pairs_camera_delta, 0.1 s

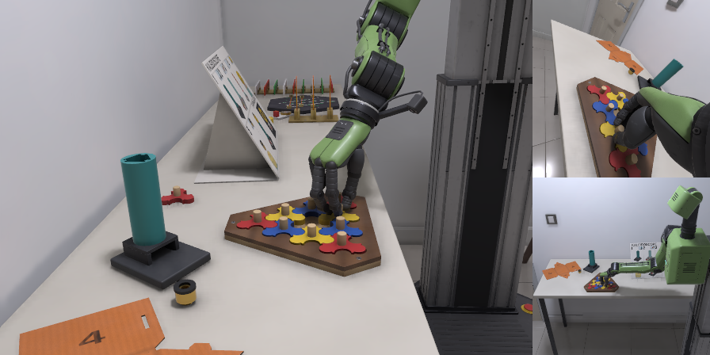R 119 45 756, 4 95 31, -79 22 -57, 13, tips 14 32 125, 24 59 126, 6 61 126, -11 42 56. Base. Camera 344, -4 -94 -35

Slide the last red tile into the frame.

position x=+0 y=+0 z=+0 rotation rx=+0.0 ry=+0.0 rz=+0.1 grip=+1 thumb thumb_x=+0 thumb_y=+0 thumb_z=+0 index index_x=+0 index_y=+4 index_z=+0 middle middle_x=+0 middle_y=+1 middle_z=+0 ring ring_x=+1 ring_y=-1 ring_z=+6 | base forward=+0 left=+0 turn_left=+0.0
